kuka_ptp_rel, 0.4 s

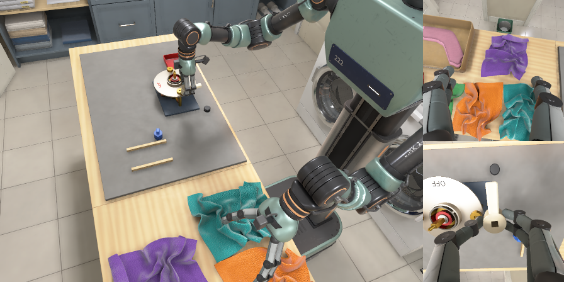R joints 11 38 102 40 -110 -77, 454 -415 153, 0 0 -100, 9 100 0, 28, tips 0 -23 145, 12 22 146, -12 23 146. L joints 24 0 113 0 -102 90, 603 238 279, 58 0 -82, 0 -100 0, 126, tips 0 75 145, 12 -74 147, -12 -74 147. Torso joints 792. Base. Camera 810 391 933, -33 -53 -78, -89 44 7

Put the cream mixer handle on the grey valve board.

R: PTP_REL {A1 -2.35, A2 -12.15, A3 -1.73, A4 -13.36, A5 2.40, A6 -2.04}
R: GRIP(13.4)
L: PTP_REL {A1 -0.02, A2 -0.05, A3 0.05, A4 -0.06, A5 -0.02, A6 -0.03}
